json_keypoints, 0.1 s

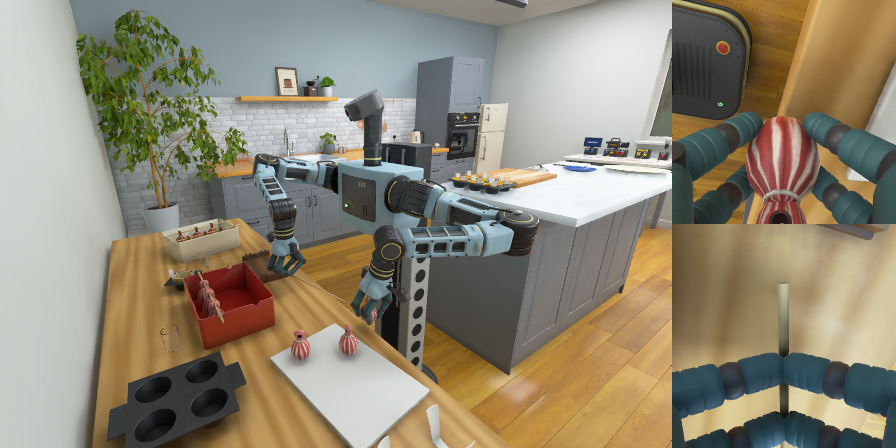R 406 14 54, 0 2 -100, -98 -21 0, 0, tips 19 -6 109, 19 6 108, -19 6 109, -19 -6 108. L 311 313 43, 5 -25 -97, 98 21 0, 22, tips 19 18 130, 19 -20 130, -19 -22 130, -19 20 131. Base. Camera 773 888 540, -51 -80 -32, -84 54 -2
{"right": {"points": [406.8, 11.7, 174.1, 416.0, 15.9, 54.1, 396.5, 11.6, 54.1], "thumb": [18.6, -5.8, 108.5], "index": [18.6, 6.0, 108.4], "middle": [-18.6, 5.9, 108.7], "ring": [-18.6, -5.9, 108.5]}, "left": {"points": [304.6, 343.1, 158.8, 331.7, 317.6, 42.8, 290.6, 308.6, 42.8], "thumb": [18.6, 18.3, 130.4], "index": [18.6, -19.9, 130.4], "middle": [-18.6, -21.8, 130.5], "ring": [-18.6, 20.0, 130.5]}, "base": [0.0, 0.0, 0.000]}

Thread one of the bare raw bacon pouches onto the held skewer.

{"right": {"points": [406.9, 11.8, 174.1, 416.1, 16.0, 54.1, 396.5, 11.7, 54.1], "thumb": [18.6, 3.3, 100.5], "index": [18.6, -7.9, 96.4], "middle": [-18.6, -8.0, 96.7], "ring": [-18.6, 7.0, 97.4]}, "left": {"points": [322.8, 339.1, 151.4, 340.6, 311.1, 35.2, 313.9, 306.4, 35.4], "thumb": [18.9, 11.6, 128.4], "index": [18.6, -8.8, 126.5], "middle": [-18.6, -8.6, 126.3], "ring": [-18.6, 7.8, 126.5]}, "base": [-0.1, -0.1, 0.000]}
